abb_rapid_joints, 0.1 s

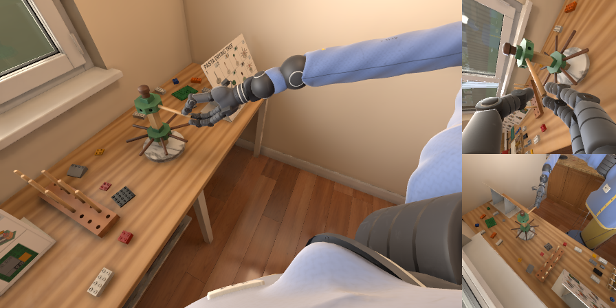R joints 107 68 -122 129 -11 3 -109, 689 -135 244, 39 80 -45, -1 -48 -88, 18, tips 0 -21 176, 15 20 178, -15 18 178. Torso joints 586. Base. Camera 126 -38 688, 59 -26 -76, -40 -91 0
MoveAbsJ [107.5,68.4,-122.4,128.8,-10.6,2.9,-109.2], vmax, fine, tool0;
g_MoveTo 17.7;
Set_thumb [0.0,-20.9,176.3];
Set_index [15.2,20.2,178.1];
Set_middle [-15.2,18.4,177.8];
Set_torso [586.2];
Set_base [0.0,0.0,0.0];

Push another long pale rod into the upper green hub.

MoveAbsJ [108.6,69.9,-122.0,129.8,-12.0,3.6,-108.8], vmax, fine, tool0;
g_MoveTo 17.6;
Set_thumb [0.0,-21.4,176.2];
Set_index [15.2,20.3,178.1];
Set_middle [-15.2,19.0,177.7];
